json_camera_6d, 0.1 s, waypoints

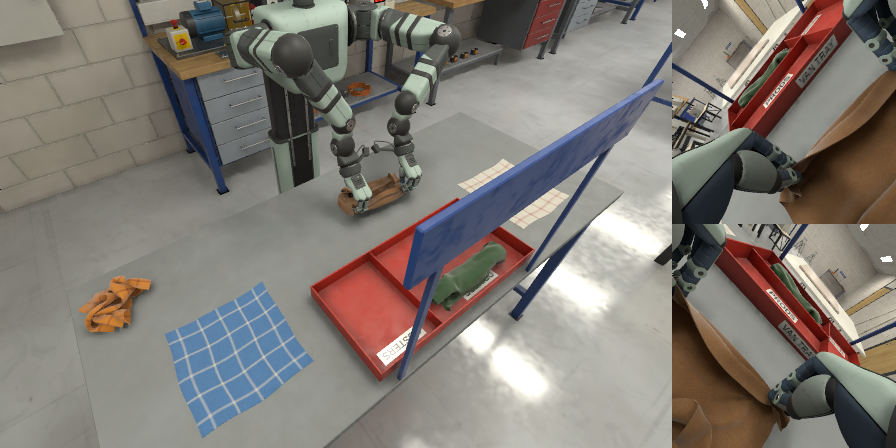R 81 -52 1059, 1 65 76, 52 65 -56, 0, tips 11 37 103, 17 36 103, 3 42 106, -11 38 102. L 226 -117 1122, -6 68 73, -55 -63 54, 0, tips 13 -33 106, 19 -41 105, 4 -42 107, -11 -38 102. Base. Camera 770, -1 -69 -72
{"right": {"position": [0.081, -0.052, 1.059], "rotation": [0.855, -0.400, 0.330, 0.519, 0.649, -0.557], "gripper": 0.000, "thumb": [0.011, 0.037, 0.103], "index": [0.017, 0.036, 0.103], "middle": [0.003, 0.042, 0.106], "ring": [-0.011, 0.038, 0.102]}, "left": {"position": [0.226, -0.117, 1.122], "rotation": [-0.831, 0.374, -0.411, -0.553, -0.634, 0.541], "gripper": 0.000, "thumb": [0.013, -0.033, 0.106], "index": [0.019, -0.041, 0.105], "middle": [0.004, -0.042, 0.107], "ring": [-0.011, -0.038, 0.102]}, "base": [0.000, 0.000, 0.000]}

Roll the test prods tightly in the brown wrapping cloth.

{"right": {"position": [0.075, -0.066, 1.059], "rotation": [0.855, -0.400, 0.331, 0.518, 0.640, -0.567], "gripper": 0.000, "thumb": [0.017, 0.062, 0.090], "index": [0.015, 0.023, 0.096], "middle": [0.004, 0.031, 0.100], "ring": [-0.011, 0.039, 0.102]}, "left": {"position": [0.221, -0.134, 1.119], "rotation": [-0.832, 0.379, -0.405, -0.553, -0.630, 0.546], "gripper": 0.000, "thumb": [0.017, -0.065, 0.089], "index": [0.015, -0.024, 0.097], "middle": [0.004, -0.030, 0.100], "ring": [-0.011, -0.038, 0.102]}, "base": [0.000, 0.000, 0.000]}
